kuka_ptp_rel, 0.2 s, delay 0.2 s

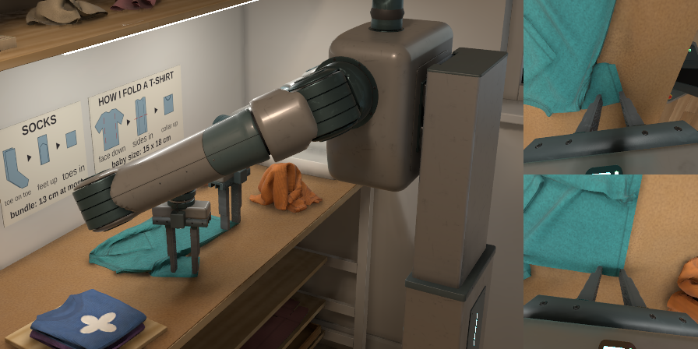R joints 63 34 -91 107 -116 82 78, 521 -142 20, 0 0 -100, -5 -100 0, 40. L joints 63 34 -93 113 -118 83 14, 482 125 21, 0 0 -100, -93 -37 0, 40. Torso joints 795. Base. Camera -471 1395 892, 47 -80 -37, -87 -50 -1

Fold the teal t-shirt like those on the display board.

R: PTP_REL {A1 -0.24, A2 -0.07, A3 -0.09, A4 -0.27, A5 -0.24, A6 -0.23, A7 -0.11}
L: PTP_REL {A1 -0.17, A2 -0.10, A3 -0.07, A4 -0.25, A5 -0.18, A6 -0.15, A7 -0.08}
